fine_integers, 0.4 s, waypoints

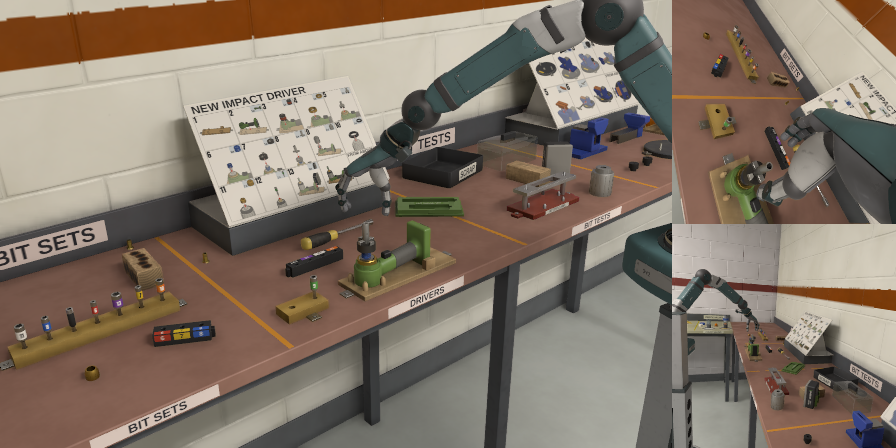R 486 -448 189, 0 0 -100, 67 -74 0, 72, tips 15 3 124, 21 90 125, 4 90 125. Base. Camera 1046 658 690, -37 -84 -40, -91 42 -4
48643,-44842,18943,29297,11292,9,7224,1483,286,12418,2143,9034,12516,356,8985,12511,0,0,0

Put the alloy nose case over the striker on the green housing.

48507,-44921,18939,29291,11281,-25,7228,1491,297,12421,2136,9027,12502,361,9008,12513,-3,0,-1223
